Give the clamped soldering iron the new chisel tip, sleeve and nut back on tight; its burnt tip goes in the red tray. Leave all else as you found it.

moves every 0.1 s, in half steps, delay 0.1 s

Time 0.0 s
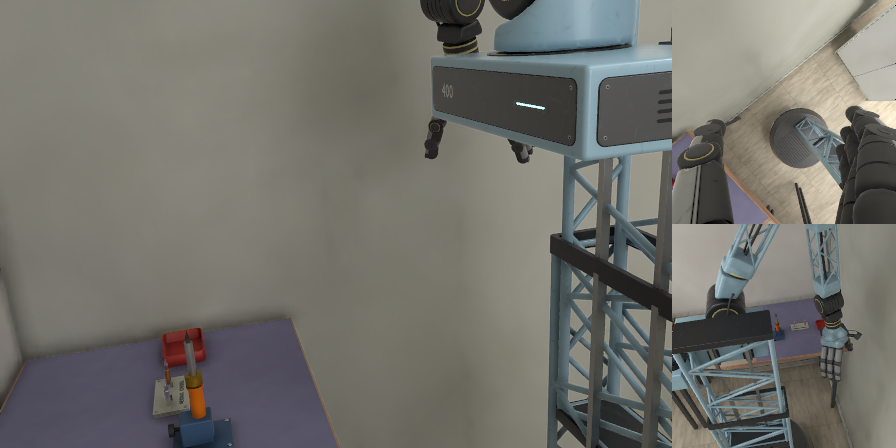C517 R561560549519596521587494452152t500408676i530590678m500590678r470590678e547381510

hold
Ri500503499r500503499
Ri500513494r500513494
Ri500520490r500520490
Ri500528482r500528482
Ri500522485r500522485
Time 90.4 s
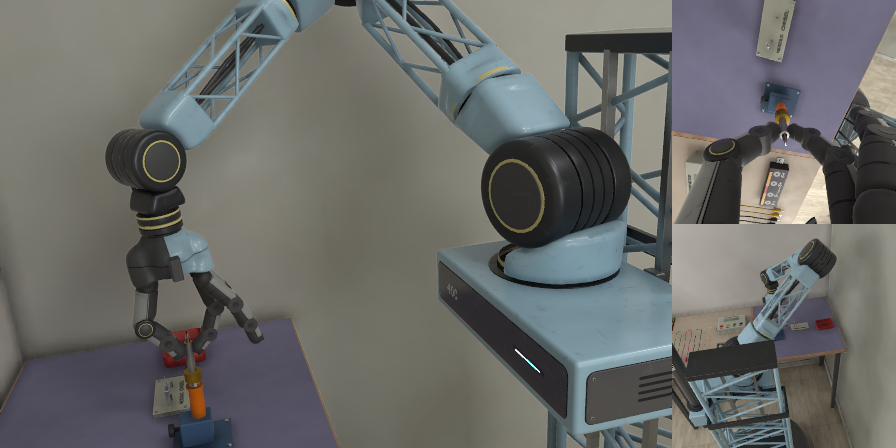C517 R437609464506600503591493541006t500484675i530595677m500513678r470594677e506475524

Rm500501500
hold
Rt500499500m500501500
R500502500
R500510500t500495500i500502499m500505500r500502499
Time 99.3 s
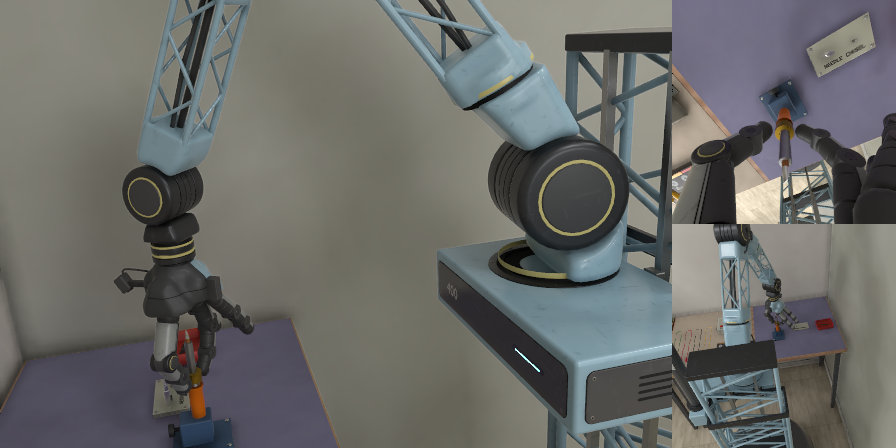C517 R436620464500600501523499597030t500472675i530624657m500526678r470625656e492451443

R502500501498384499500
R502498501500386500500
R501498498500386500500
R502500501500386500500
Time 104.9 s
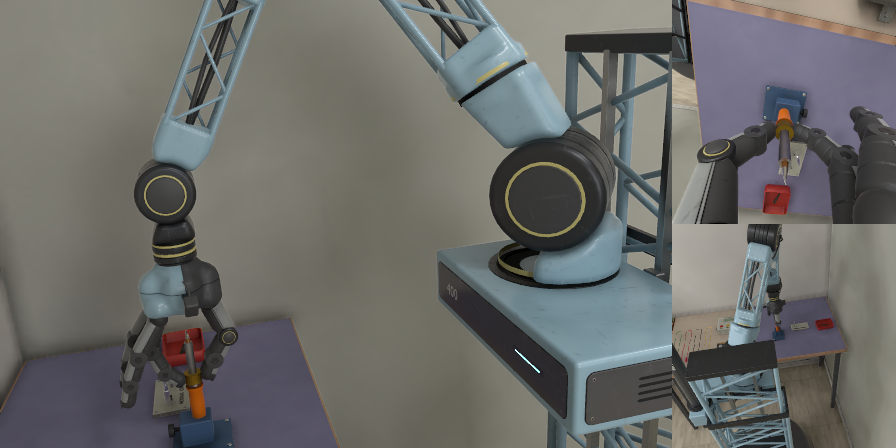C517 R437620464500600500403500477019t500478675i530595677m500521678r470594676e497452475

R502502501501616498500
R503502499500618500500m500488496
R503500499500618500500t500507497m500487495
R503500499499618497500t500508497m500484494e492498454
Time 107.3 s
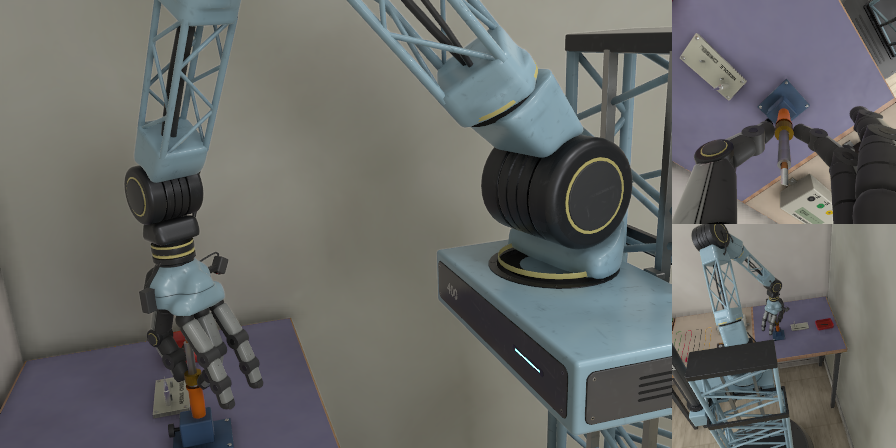C517 R436620464500600500583500445025t500475675i530595677m500523678r470594676e488458418

R500500500500498500500t500499500i500513493m500502500r500514493
R500500500500480500500t500499500i500520488r500517491e501502494
R500498500500456500500i500522486m500501500r500517490
R500500500500426500500i500516489r500516489
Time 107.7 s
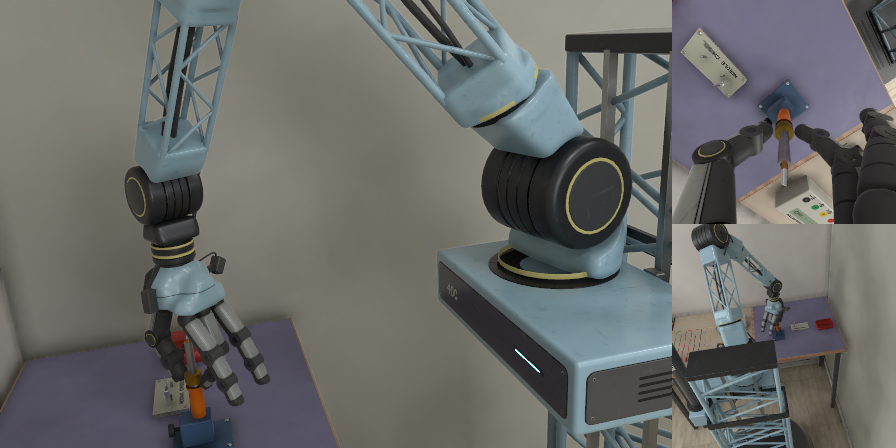C517 R436620465500600500588500453029t500473675i530609669m500525678r470607670e488459418

R500500500500404500500i500511491m500501500r500514490
R500500500499394502500i500507494r500510492
R501498498499390502500r500505495
R503498499499388502500
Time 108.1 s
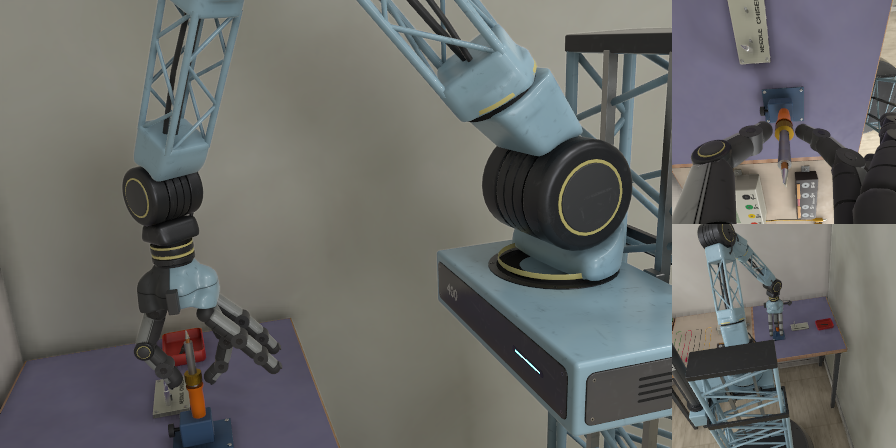C517 R436620464500600500598500519030t500472675i530623658m500526678r470622659e489456425

R501500498500388500500r500502498
R500500500500388500500i500501499
R502500501499386502500
R502500501499386502500
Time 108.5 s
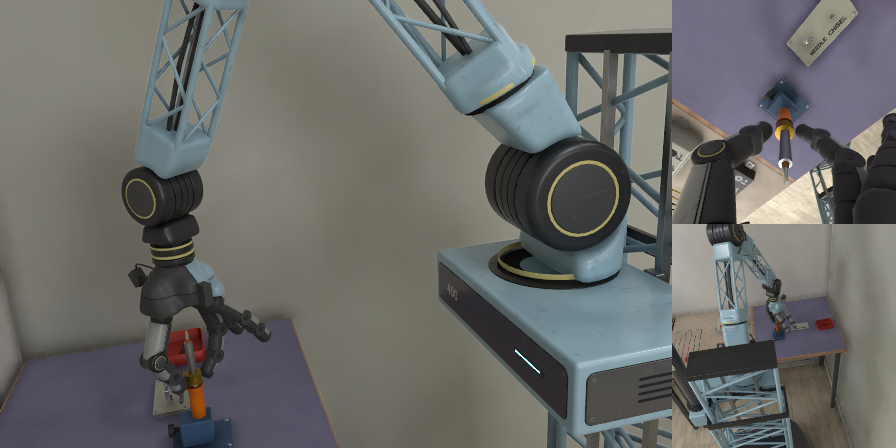C517 R436620464501600500553499585030t500472675i530624657m500526678r470625657e491453436

R502498501499386502500e509490559
R501500498500384500500
R502500501500384500500
R502500501500384500500
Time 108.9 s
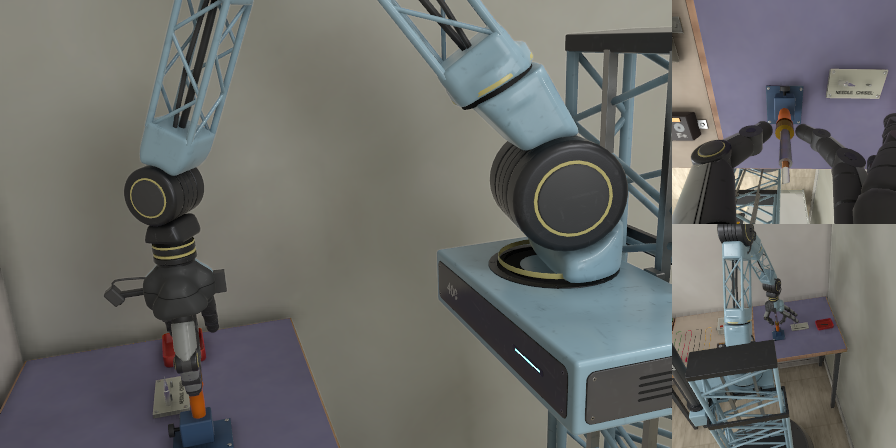C517 R437620464500600500472500596030t500472675i530625657m500526678r470625656e492451447

R502498501500386500500
R501500503498384499500
R501500503498384499500
R499500502500384500500e508504561
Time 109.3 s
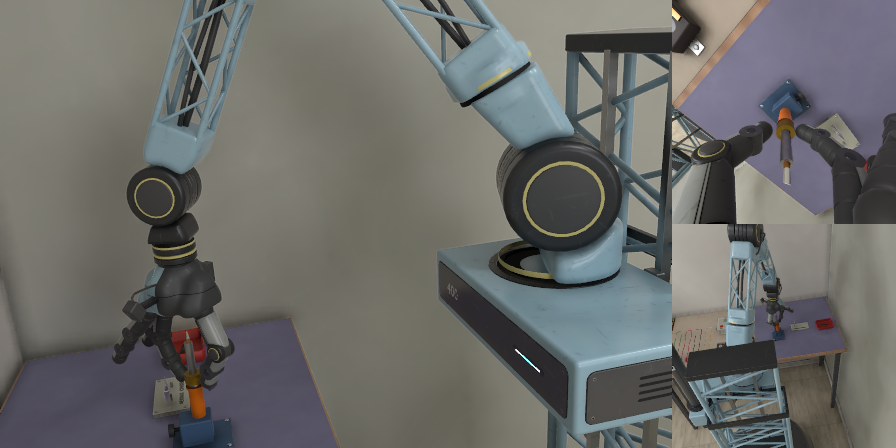C517 R437620464500600500410500543030t500472675i530625657m500526678r470625657e494451457

R500500500499386502500
R500500500499386502500
R501500503500386500500
R499500502500388500500
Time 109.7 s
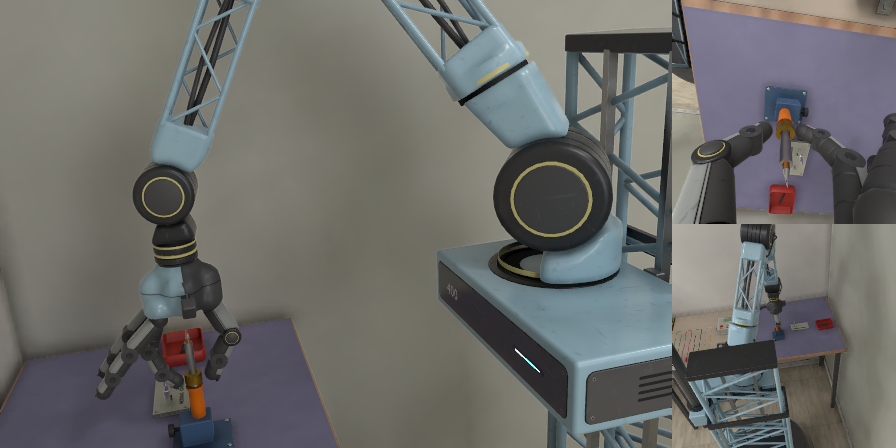C517 R437620464500600500407500462030t500472675i530625657m500526678r470625657e496451469

R499500502500388500500
R499500502500388500500
R500500500500390500500
R498500499500392500500
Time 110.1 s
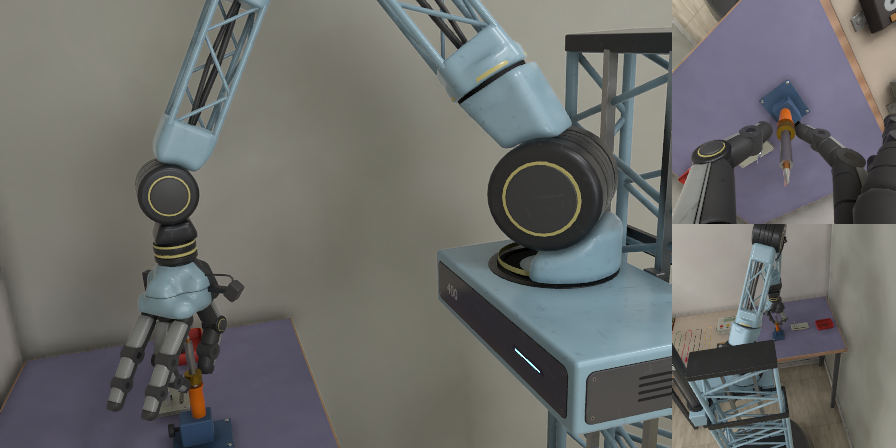C517 R437620465500600500464500407030t500472675i530625657m500526678r470625657e497453479

R500500500500392500500
R500500500500392500500
R500502500500394500500
R497500501500396500500e506526561
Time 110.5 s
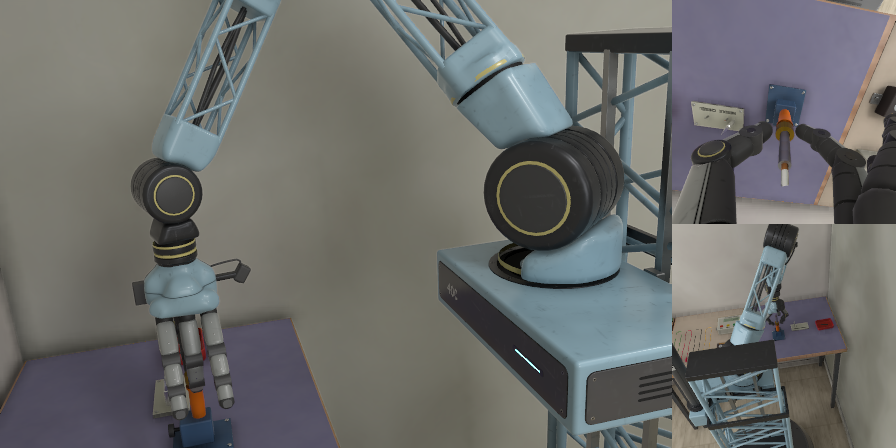C517 R437621464500600500541500409030t500472675i530625657m500526678r470625657e499457490

R500500500500396500500
R500500500500398500500
R501500498500400500500
R499500497500400500500
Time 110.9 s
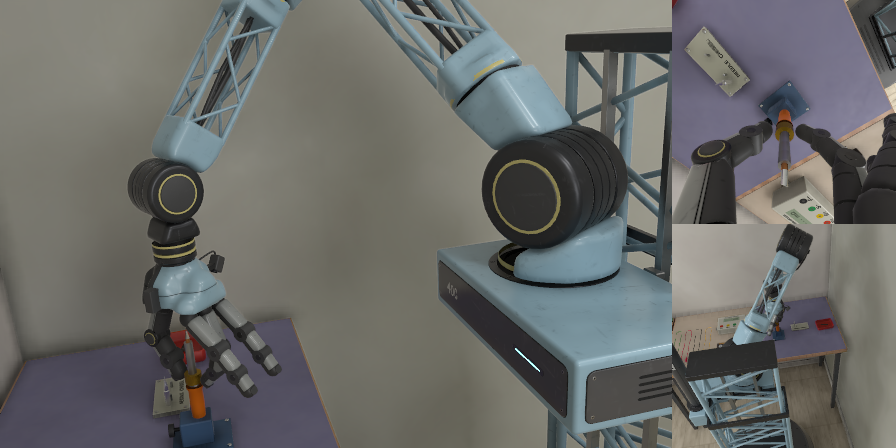C517 R437621464500600500592500461030t500472675i530625657m500526678r470625657e500462502

R500500500502402501500e507534555
R500500500502402501500
R500500500500406500500m500498500
R501500498500426500500t500504500m500495500
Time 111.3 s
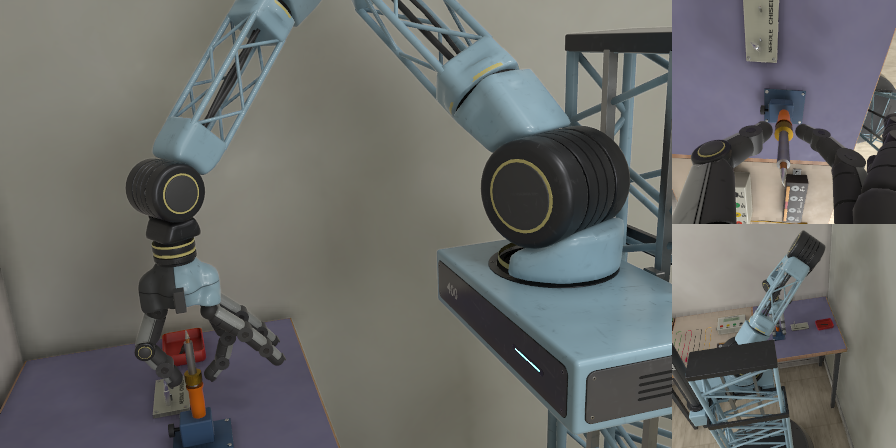C517 R437621464500600500595500531030t500472675i530625657m500526678r470625657e501469514

R500502500500448500500m500495500
R501500498500474500500m500496500
R500500500500492500500t500501500m500497499
Rt500510496i500496504m500482493r500497503
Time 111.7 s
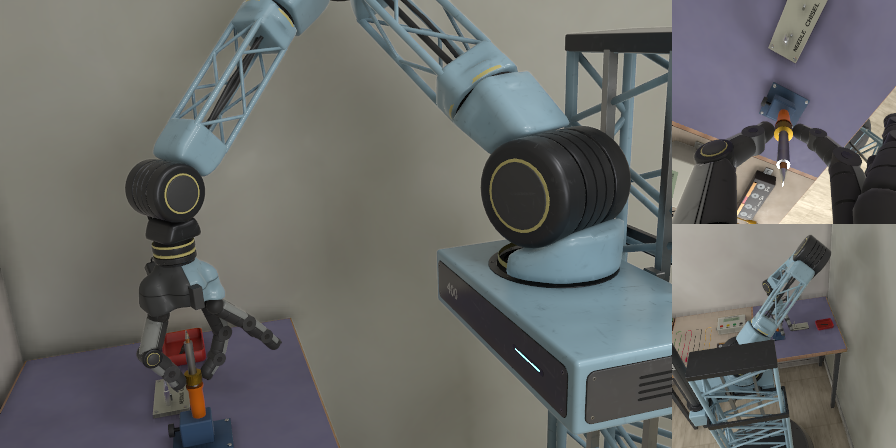C517 R437621464500600500580500560023t500475676i530625657m500522678r470625657e502473519

Rt500520492i500494506m500468485r500494505
Rt500524490i500493506m500464482r500493506
Rt500522491i500492506m500467484r500492506
R500498500500508500500t500520492i500492506m500470485r500492506
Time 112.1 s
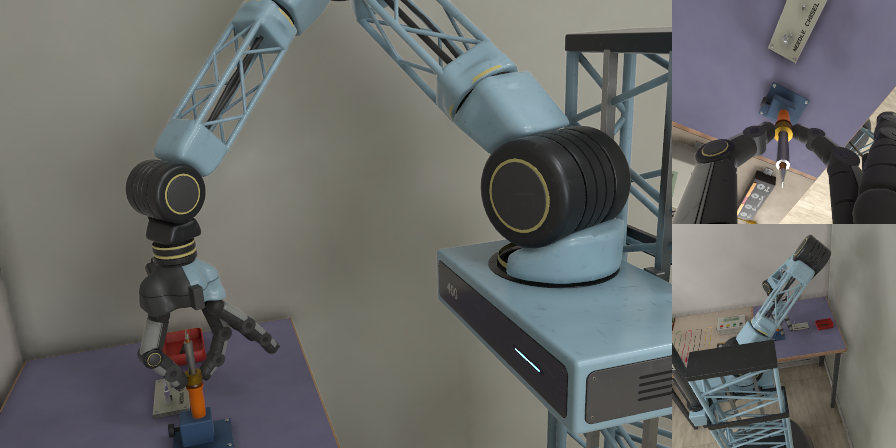C517 R437621464500600500580500559018t500478675i530618662m500519677r470619661e502473519

R500498500500526500500t500518493i500492506m500472487r500492506
R500498500500552500500t500517494i500492505m500474488r500492505
R500498500500576500500t500516494i500492505m500475489r500492505
R500500500499592502500t500515494i500492505r500492505e497472459
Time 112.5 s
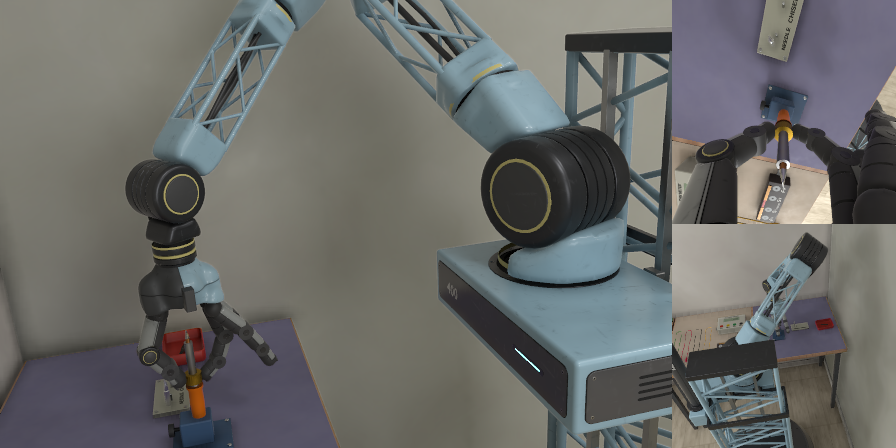C517 R437621464500600500593500537018t500478675i530608669m500519677r470609668e501471516

R498500499499598502500i500492505m500476490r500492505
R497498501498602499500t500514495i500493504m500477491r500492504
R497498501498602499500i500496502m500478491r500492504
R497500501500604500500t500513495r500494503
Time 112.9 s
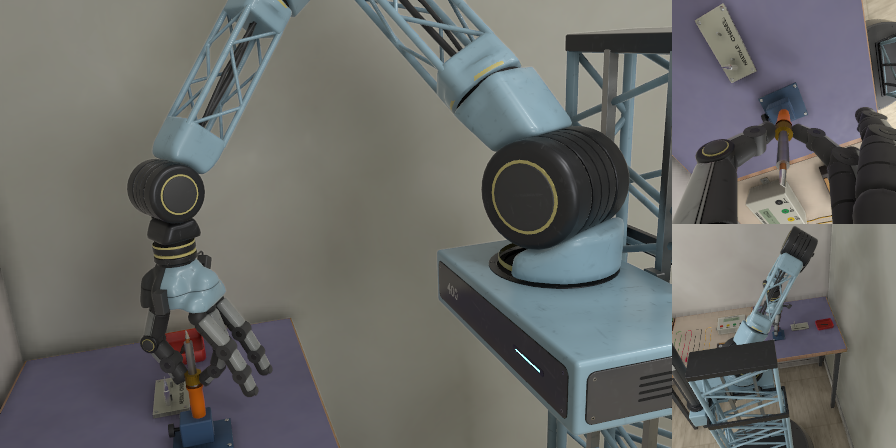C517 R437621464500600500594499467018t500478675i530600674m500520678r470600674e500465507

R499500502500604500500t500511496i500498500m500479491r500496502
R499500502500606500500t500510496i500498501m500480492
R499500502500608500500i500497501m500481493
R499500502500608500500t500510497i500497501
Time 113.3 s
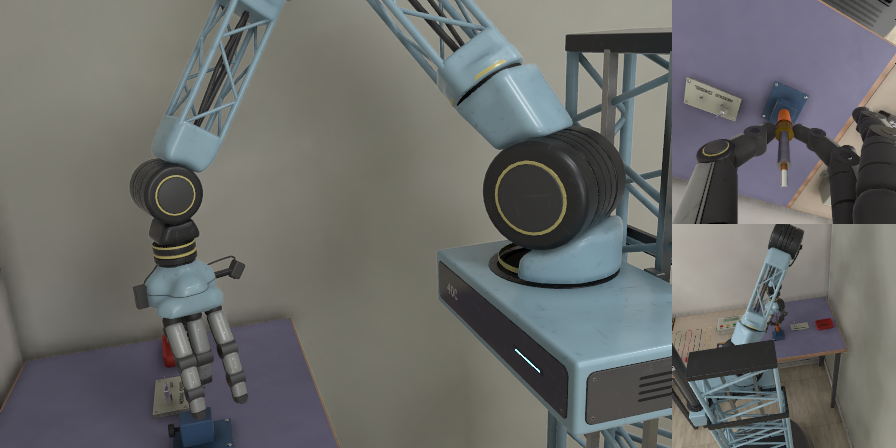C517 R437621464500600499546500411018t500478675i530598675m500520678r470595676e499459495

R499500502500608500500
R501500503500608500500e495484450
R501500503501608498500t500509497m500482493
R501500503501608498500t500507497m500484494
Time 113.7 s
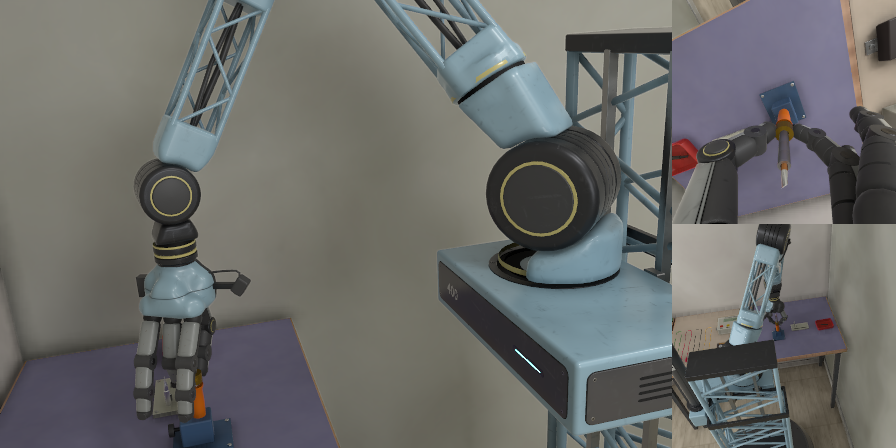C517 R437621464500600499470499405018t500478675i530594676m500520678r470595676e498455483

R501500503501608498500m500485495
R501500503500610500500t500506498
R502500504500612500500
R503500502501612498500t500507498m500484494
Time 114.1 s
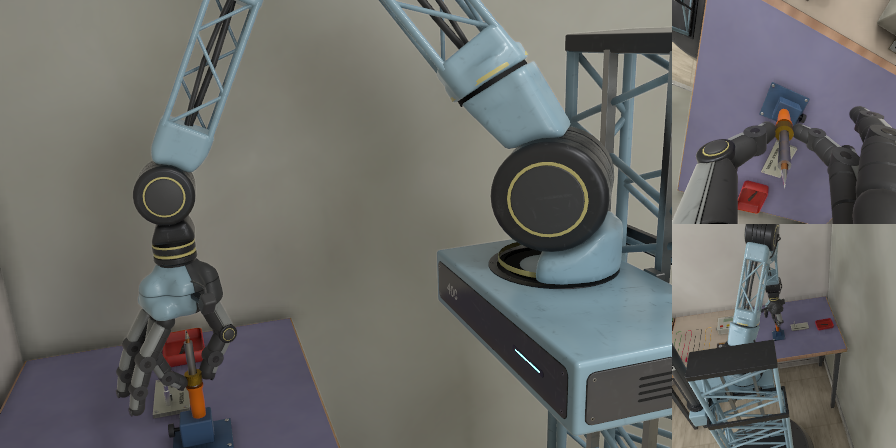C517 R437621464500600500411500454019t500478675i530595676m500520678r470595676e496452473

R503500502501612498500
R503500502501614498500
R503500502500616500500
R504502500500618500500m500486495
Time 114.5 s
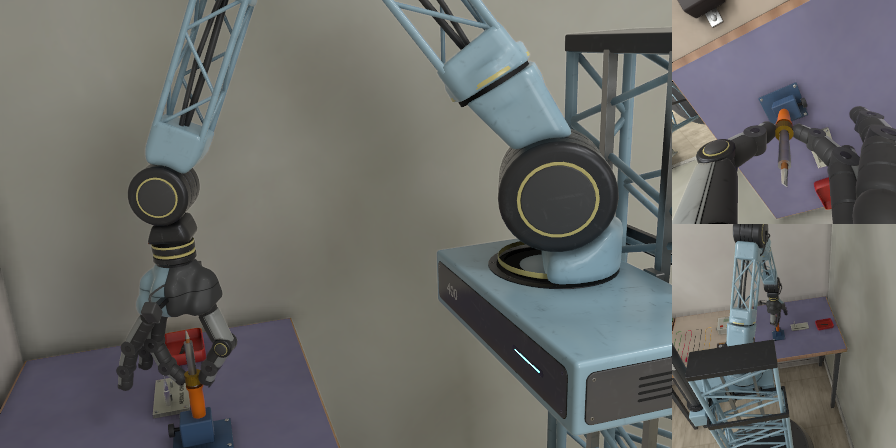C517 R436620464500600500406500533019t500478675i530595676m500520678r470595676e495451462

R504500500499620497500e492500454
R504500500499620497500t500506498m500487495
R503502499501616498500
R503502499501614498500
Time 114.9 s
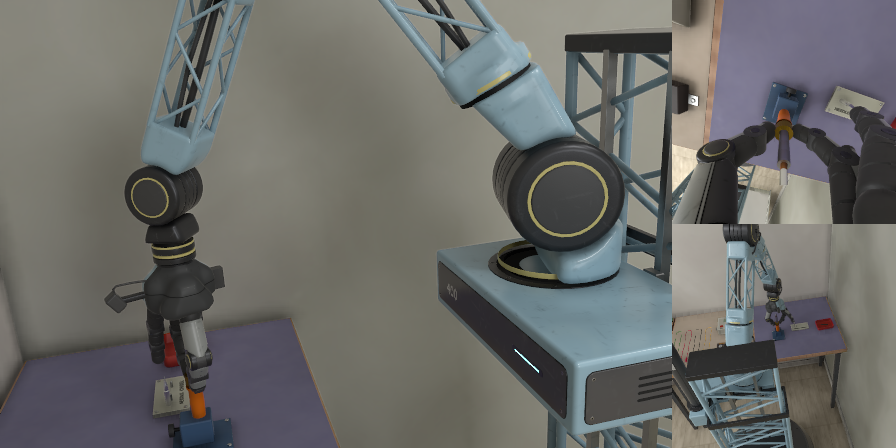C517 R436620464500600500463500593019t500477675i530595676m500520678r470595676e493451452

R504502498501614498500
R503500499500612500500
R503500499500610500500t500507497m500486495
R501502498499610497500
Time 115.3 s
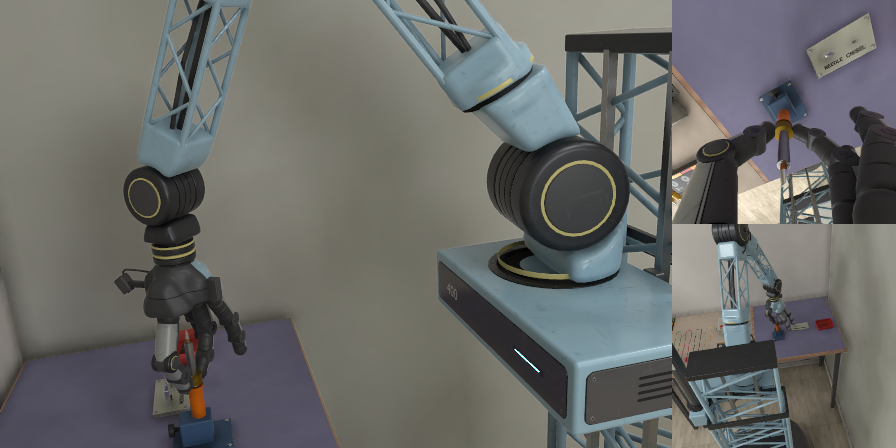C517 R436620465499600500542500591019t500477675i530595676m500520678r470595676e491452441

R501502498499612497500t500508497e490512450
R501500498501612498500m500485494
R501500498501612498500t500510497m500482493
R499502497501612498500t500511496m500481493
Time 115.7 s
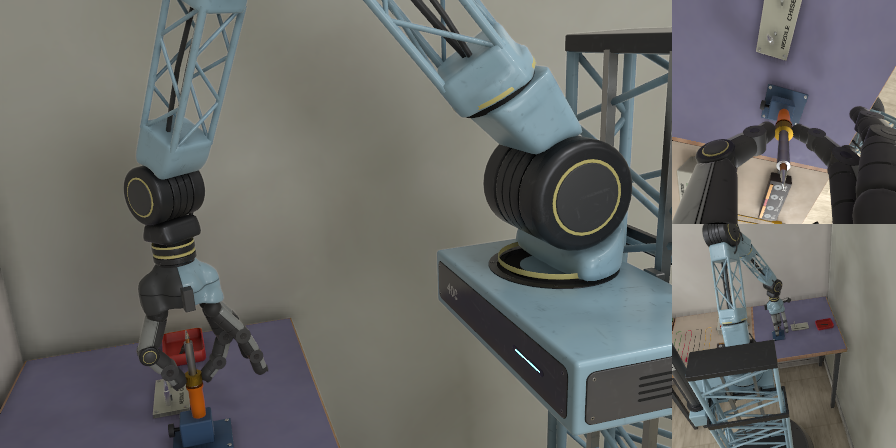C517 R436620465500600500595500532019t500477675i530595676m500520678r470595676e490454431

R500502500501610498500
R500500500500608500500m500482493
R500502500500592500500t500505498m500491497e491524441
R500502500501566498500t500499500m500499500e489530433
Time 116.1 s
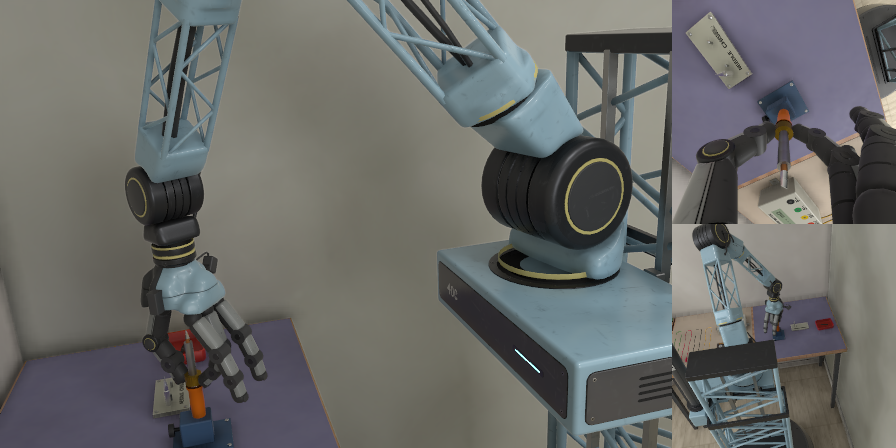C517 R436620465500600499590500456019t500478675i530595676m500520678r470595676e488458419

R500500500501538498500m500501500e491528444
Rt500499500
Rt500499500m500501500
Rt500498500m500501500
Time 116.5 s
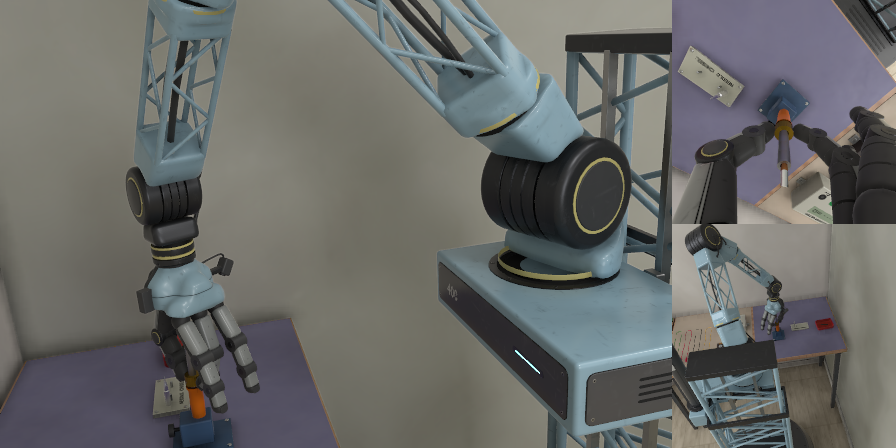C517 R436620465500600500576500436022t500476675i530595676m500522678r470595676e486463409

Rt500496500m500503500
R500500500t500497500m500503499
Rt500499500i500507497m500503500r500507497
R500500500500488500500t500499500i500518490r500517491
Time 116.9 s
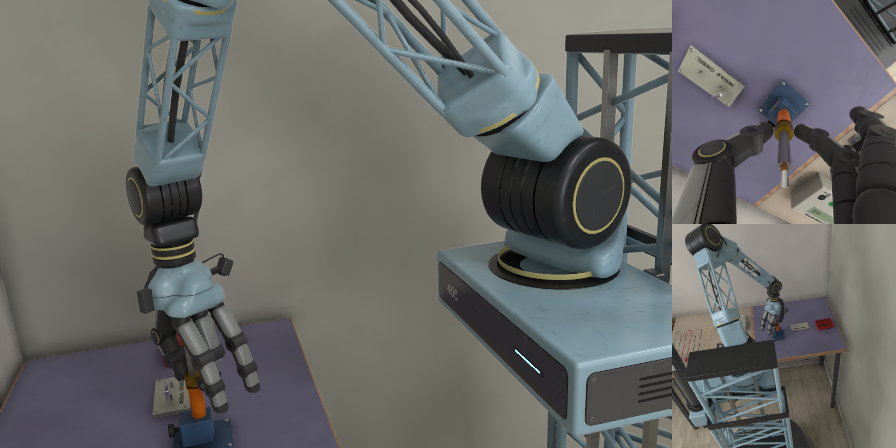C517 R436620465500600500577500436028t500473675i530595676m500524678r470595676e486463409

R500500500500466500500i500520489r500520488
R500500500500440500500i500518488r500519487
R500500500499416502500i500514490r500514490
R500500500499402502500i500509492r500510492
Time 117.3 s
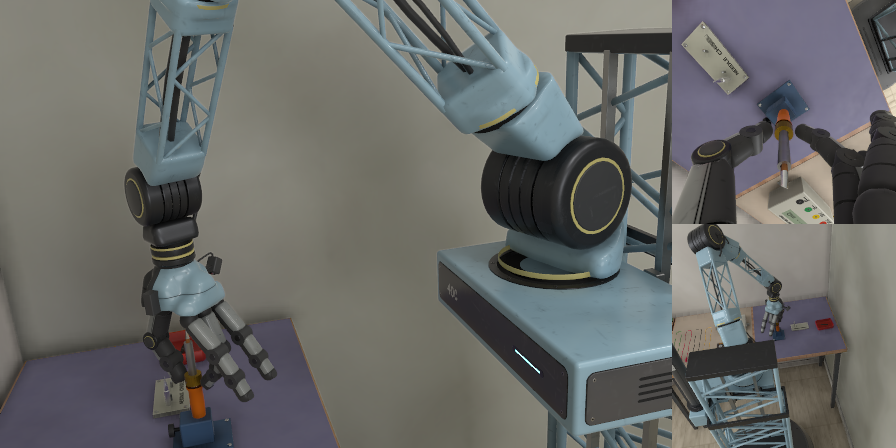C517 R436620465501600500592500462030t500473675i530616664m500526678r470617663e486461412

R500498500499396502500i500506495
R501500498500394500500i500503497
R501500498500394500500
R501500498499394502500r500501499
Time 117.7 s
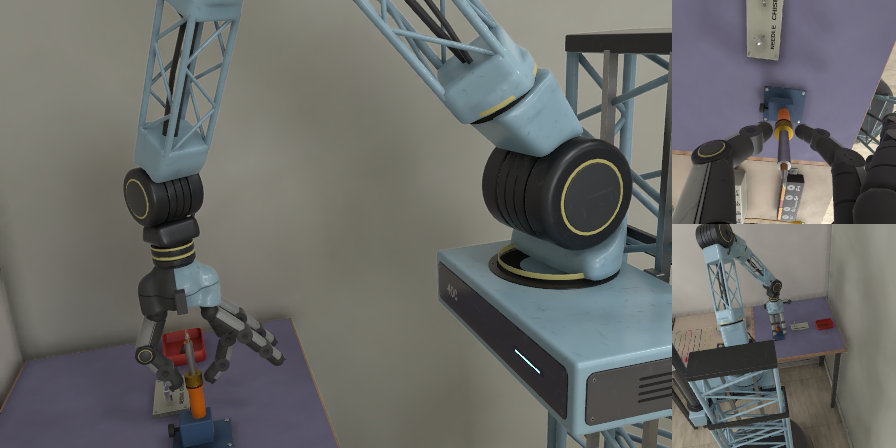C517 R436621464501600500593499536030t500472675i530624658m500526678r470624658e488457423

R500498500499392502500
R502498501499390502500
R501498498500390500500
R502500501500390500500
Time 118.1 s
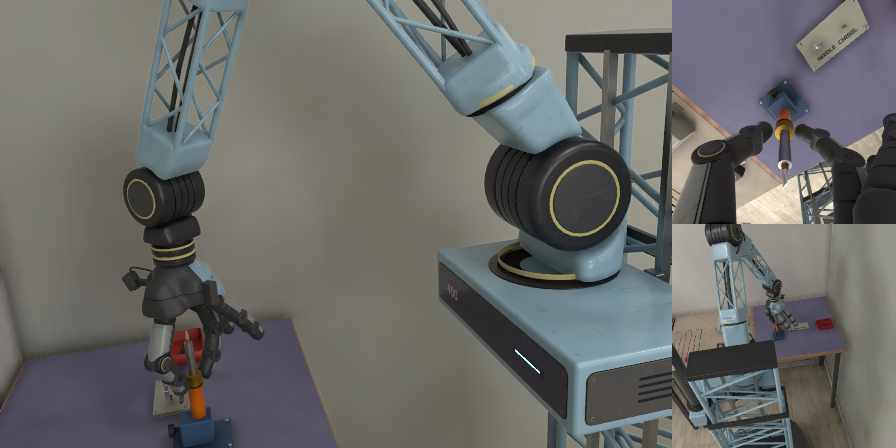C517 R436620464500600500540500591030t500472675i530624657m500526678r470625657e490454434

R502500501500390500500
R502500501499388502500
R502500501499388502500
R502500501500388500500
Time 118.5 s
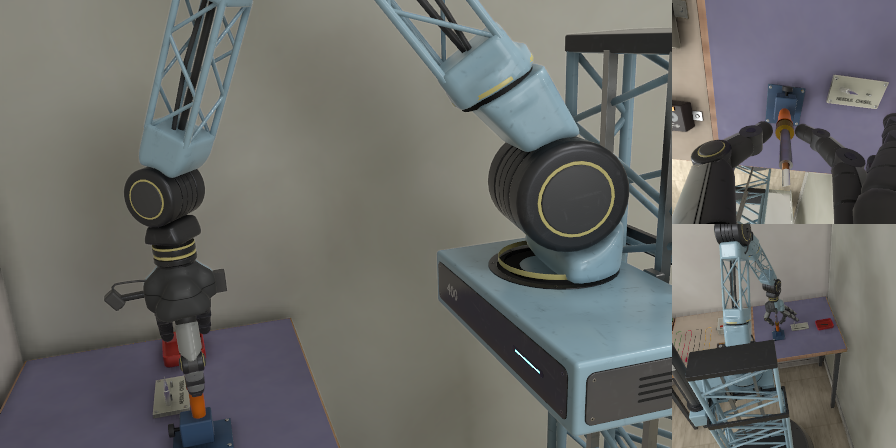C517 R437621464500600500462499592030t500472675i530624657m500526678r470625657e492452444

R502500501498386499500
R500500500498386499500e507498560
R501498503500388500500
R499500502500388500500
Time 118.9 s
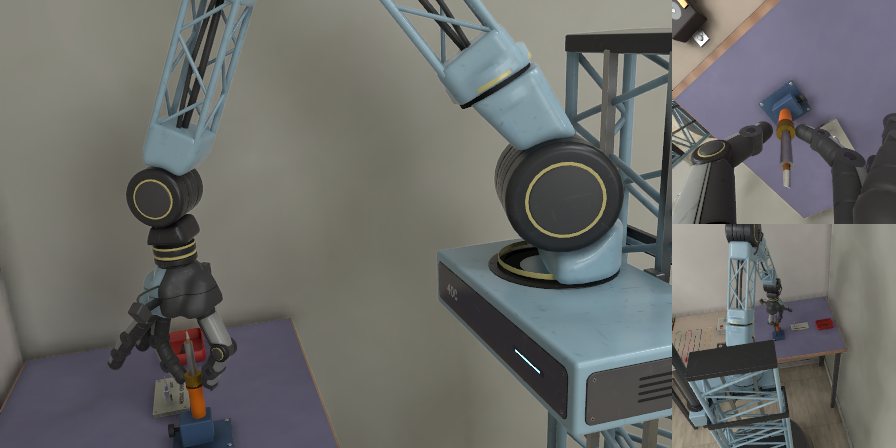C517 R437621464500600500406500535030t500472675i530624657m500526678r470625657e493451455

R500500500500386500500
R499500502500386500500
R501500503500388500500
R500500500498388499500
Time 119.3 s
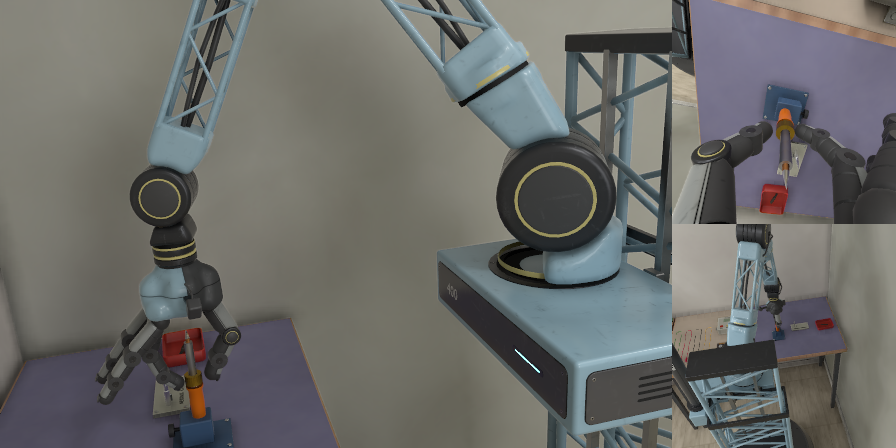C517 R437621465500600501411500455030t500472675i530624657m500526678r470625657e495451464

R499500502498390499500
R499500502499390502500
R500500500499402502500
R500500500500426500500e505510542
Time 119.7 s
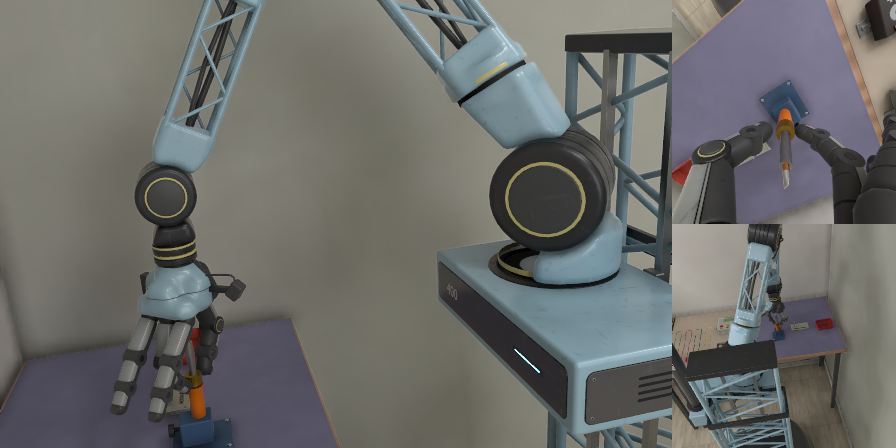C517 R437621465500600500470500404030t500472675i530624657m500526678r470625657e496453475

R499500502500454500500
R500500500500480500500
hold
hold
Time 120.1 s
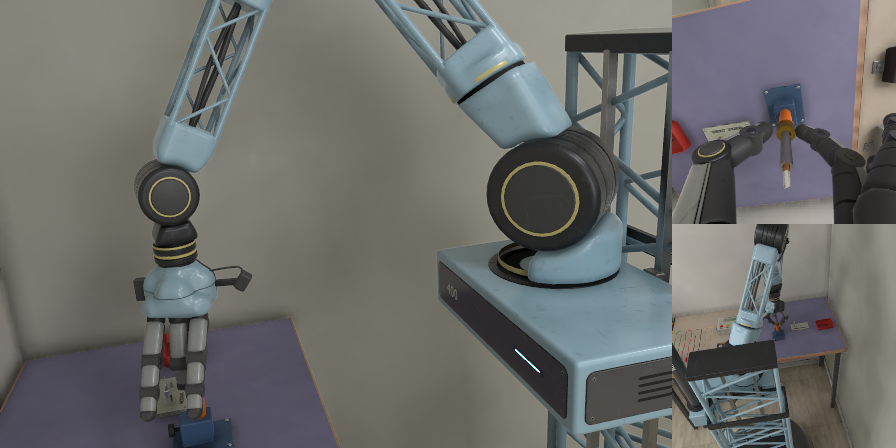C517 R437621465500600500499500400030t500472675i530624657m500526678r470625657e497454481

hold
R500500500m500499500
R499500497500502500500t500504501m500495500
hold
Rm500495500
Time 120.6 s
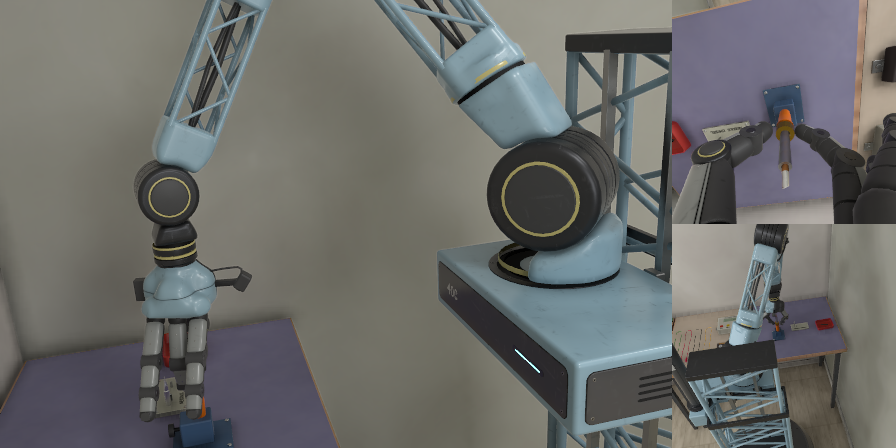C517 R437621464500600500498500400028t500473675i530624657m500524678r470625657e497454481

Rt500505500m500499500
R500500500500504500500t500506500
R500500500500522500500t500505498m500491497r500499501
R500500500500544500500t500515493i500496504m500474489r500494505
